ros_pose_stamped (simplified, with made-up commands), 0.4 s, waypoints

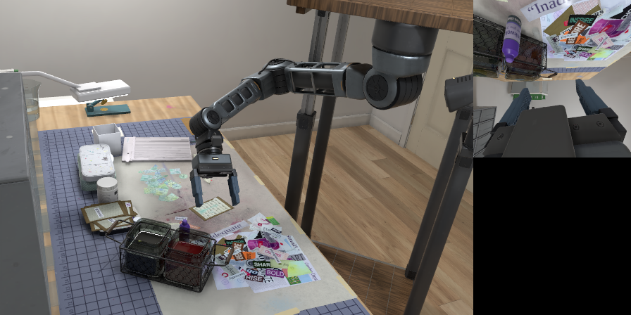R 609 -340 156, 61 48 -63, -70 70 -15, 92. Camera 1564 50 850, -82 -30 -48, -38 92 8
pose: {position: {x: 0.6093, y: -0.3404, z: 0.1559}, orientation: {x: -0.377, y: 0.821, z: 0.102, w: 0.417}}
gripper: {position: 0.0916}

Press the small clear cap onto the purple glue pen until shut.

pose: {position: {x: 0.6241, y: -0.3523, z: 0.1540}, orientation: {x: -0.377, y: 0.822, z: 0.102, w: 0.413}}
gripper: {position: 0.0380}
